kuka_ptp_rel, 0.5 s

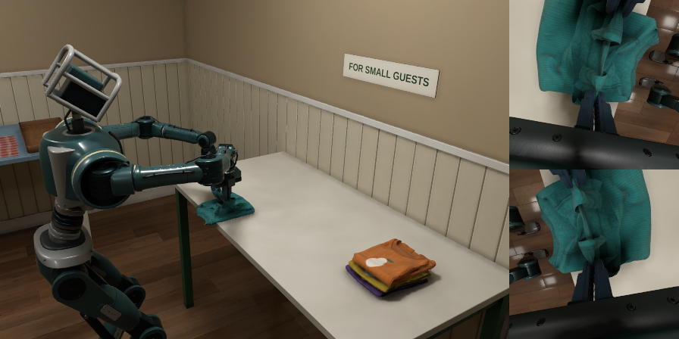R joints 92 21 -101 79 95 -72 -34, 536 -52 90, 7 14 -99, 100 1 7, 4. L joints 85 23 -90 79 87 -79 -34, 538 67 88, 6 -13 -99, -100 0 -6, 4. Torso joints 362. Base. Camera -174 -1500 874, 46 80 -38, 86 -50 0

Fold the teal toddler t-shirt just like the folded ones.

R: PTP_REL {A1 -1.73, A2 2.54, A3 -1.81, A4 6.17, A5 -5.52, A6 4.42, A7 4.62}
R: GRIP(6.5)
L: PTP_REL {A1 -2.32, A2 2.97, A3 -1.61, A4 6.82, A5 -5.34, A6 4.18, A7 4.00}
L: GRIP(0.0)
SET_base({forward -0.4, left 0.0, turn_left 0.00})
